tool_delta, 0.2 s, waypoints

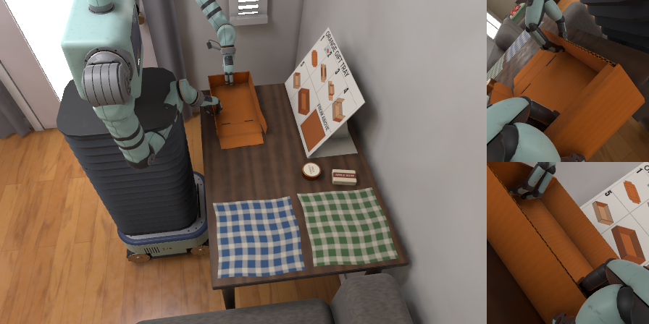R -126 1039 1038, 10 99 3, 93 -10 34, 0, tips 13 36 102, 16 46 103, 6 44 105. L -74 1043 1240, -1 100 3, -17 -3 98, 4, tips 13 -33 102, 19 -49 103, 4 -50 103. Base. Camera 1063, -1 79 61, 100 1 0

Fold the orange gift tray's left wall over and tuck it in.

R499500504500500500500t499521489i500485493m498488493 L501499503500500500496t503477489i497515494m500506498 B500500500
